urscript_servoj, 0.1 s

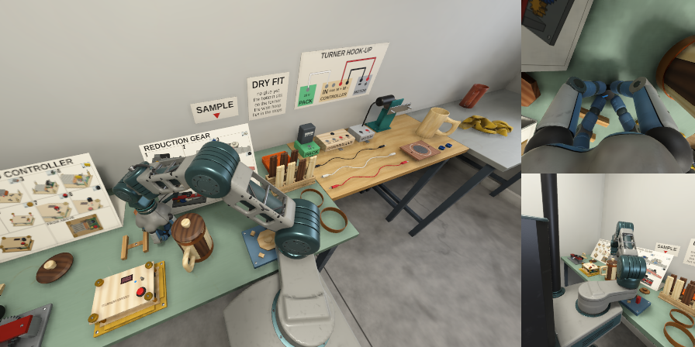R joints 18 -75 42 79 0 58 -109, 474 338 24, 0 0 -100, -97 24 0, 19, tips 0 -18 158, 18 0 158, 0 20 158, -19 0 158. Torso joints 574. Base. Camera 15 134 697, 65 -26 -71, -37 -93 0
servoj([0.3190, -1.3085, 0.7391, 1.3817, 0.0000, 1.0189, -1.9100])
rq_move(225)
set_thumb([0.000, -0.018, 0.158])
set_index([0.018, 0.000, 0.158])
set_middle([0.000, 0.020, 0.158])
set_ring([-0.019, 0.000, 0.158])
set_torso([0.574])
set_base([0.000, 0.000, 0.0000])

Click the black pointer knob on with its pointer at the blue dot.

servoj([0.3188, -1.3084, 0.7401, 1.3817, 0.0000, 1.0181, -1.9099])
rq_move(254)
set_thumb([0.000, 0.000, 0.148])
set_index([-0.009, 0.000, 0.141])
set_middle([0.000, -0.007, 0.142])
set_ring([0.005, 0.000, 0.142])
set_base([0.000, 0.000, 0.0001])
